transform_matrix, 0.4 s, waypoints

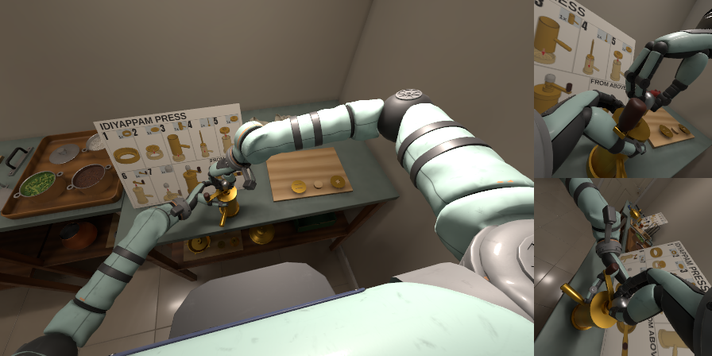R 407 33 162, -1 -1 -100, 37 93 -1, 14, tips 13 25 104, 20 50 105, 6 54 105. L 411 41 113, -11 -93 -34, -99 12 0, 56, tips 14 -4 105, 20 -74 106, 5 -71 105. Base. Head -13 54. Camera 77 -15 662, 55 -13 -83, -22 -98 1
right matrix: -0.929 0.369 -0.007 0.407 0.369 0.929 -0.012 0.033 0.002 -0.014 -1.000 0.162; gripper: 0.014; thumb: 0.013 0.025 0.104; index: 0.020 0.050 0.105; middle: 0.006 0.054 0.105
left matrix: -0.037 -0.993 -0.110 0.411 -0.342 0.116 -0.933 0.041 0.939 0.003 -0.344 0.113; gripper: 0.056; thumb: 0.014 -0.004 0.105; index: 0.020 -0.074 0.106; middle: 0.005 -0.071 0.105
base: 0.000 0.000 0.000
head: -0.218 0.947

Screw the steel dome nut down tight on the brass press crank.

right matrix: -0.369 0.929 0.001 0.409 0.929 0.369 -0.005 0.033 -0.004 -0.001 -1.000 0.163; gripper: 0.000; thumb: 0.014 0.036 0.101; index: 0.019 0.046 0.104; middle: 0.005 0.047 0.103
left matrix: -0.039 -0.993 -0.108 0.411 -0.343 0.115 -0.932 0.041 0.939 0.001 -0.345 0.113; gripper: 0.042; thumb: 0.014 -0.020 0.105; index: 0.019 -0.062 0.105; middle: 0.006 -0.065 0.105
